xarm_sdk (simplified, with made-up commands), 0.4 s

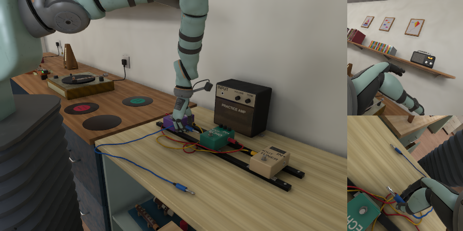R 161 -550 856, 30 -36 -88, -59 66 -47, 9, tips 13 26 105, 17 47 105, 4 47 105. L 484 69 1177, 12 -98 -14, -91 -5 -41, 81, tips 13 10 103, 18 -89 104, 3 -89 105. Camera -629 -482 1234, 92 -2 -39, -2 -100 0
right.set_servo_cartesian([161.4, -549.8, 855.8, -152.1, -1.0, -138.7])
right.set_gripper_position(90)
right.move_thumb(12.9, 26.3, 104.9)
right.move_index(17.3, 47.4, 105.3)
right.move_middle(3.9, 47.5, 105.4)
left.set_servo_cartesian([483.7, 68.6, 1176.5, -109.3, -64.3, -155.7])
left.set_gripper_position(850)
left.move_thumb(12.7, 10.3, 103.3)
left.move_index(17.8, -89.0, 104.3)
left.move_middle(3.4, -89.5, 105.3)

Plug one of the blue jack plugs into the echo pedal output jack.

right.set_servo_cartesian([251.0, -571.0, 849.3, -138.8, -0.3, -139.2])
right.set_gripper_position(0)
right.move_thumb(14.7, 44.8, 98.8)
right.move_index(16.8, 36.7, 100.9)
right.move_middle(3.9, 40.5, 102.4)
left.set_servo_cartesian([483.5, 68.9, 1176.5, -109.2, -64.3, -155.7])
